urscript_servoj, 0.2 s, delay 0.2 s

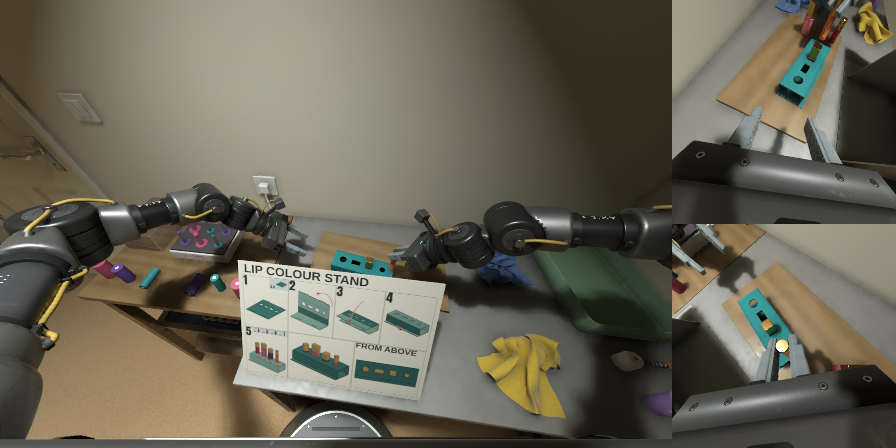R joints 86 50 -108 123 -31 -25 -81, 519 -167 942, 45 49 -75, 74 -67 0, 15. L joints 76 36 -96 84 -36 23 -125, 581 102 912, 2 -77 -64, -100 -3 0, 60. Torso joints 764. Base. Camera 132 1 1462, 70 0 -72, 0 -100 0
servoj([1.5086, 0.8687, -1.8825, 2.1456, -0.5457, -0.4449, -1.4094]) # right
rq_move(221) # right
servoj([1.3319, 0.6252, -1.6737, 1.4743, -0.6246, 0.3928, -2.1897]) # left
rq_move(117) # left
set_torso([0.764])
set_base([0.000, 0.000, 0.0000])

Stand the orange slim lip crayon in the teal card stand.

servoj([1.4784, 0.7994, -1.8721, 2.1038, -0.5328, -0.4521, -1.4332]) # right
rq_move(229) # right
set_base([0.000, 0.000, 0.0002])
